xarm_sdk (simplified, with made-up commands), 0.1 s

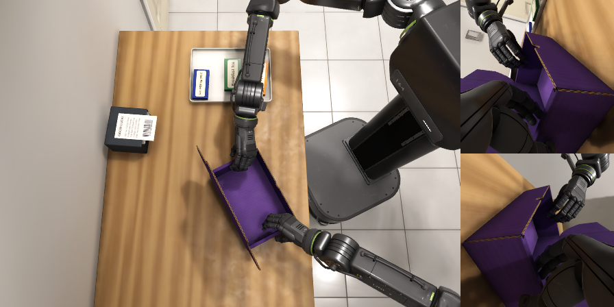R 544 -109 65, 57 10 -81, 0 99 13, 29, tips 13 19 105, 17 60 105, 3 60 105, -10 61 103, -23 63 92. L 538 115 65, 58 -7 -81, -7 99 -13, 31, tips 13 -17 105, 18 -60 105, 3 -61 105, -11 -61 102, -23 -62 92. Base. Camera 666 109 1056, -11 -24 -96, -90 43 0
right.set_servo_cartesian([543.9, -109.5, 65.2, 171.1, 34.5, 174.7])
right.set_gripper_position(308)
right.move_thumb(12.7, 18.5, 104.7)
right.move_index(17.5, 60.4, 105.5)
right.move_middle(3.0, 60.2, 105.2)
right.move_ring(-10.2, 60.7, 102.6)
right.move_little(-23.0, 62.7, 92.2)
left.set_servo_cartesian([538.1, 115.0, 65.2, -171.1, 34.5, -171.1])
left.set_gripper_position(322)
left.move_thumb(13.0, -17.5, 104.6)
left.move_index(17.8, -60.5, 105.3)
left.move_middle(3.2, -60.8, 105.0)
left.move_ring(-10.6, -61.1, 102.0)
left.move_little(-23.1, -62.4, 91.5)
base.move(0.0, 0.0, 0.0)

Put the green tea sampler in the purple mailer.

right.set_servo_cartesian([544.0, -110.2, 82.5, 171.1, 34.5, 174.7])
right.set_gripper_position(311)
right.move_thumb(12.6, 18.7, 104.8)
right.move_index(17.4, 60.5, 105.5)
right.move_middle(3.0, 60.3, 105.2)
right.move_ring(-10.2, 60.8, 102.5)
right.move_little(-23.1, 62.9, 92.2)
left.set_servo_cartesian([538.2, 114.8, 82.4, -171.1, 34.5, -171.1])
left.move_thumb(13.1, -17.6, 104.6)
left.move_index(18.1, -60.0, 105.4)
left.move_middle(3.3, -60.1, 105.0)
left.move_ring(-10.6, -61.2, 101.9)
left.move_little(-23.2, -62.5, 91.5)
base.move(0.1, 0.0, 0.0)
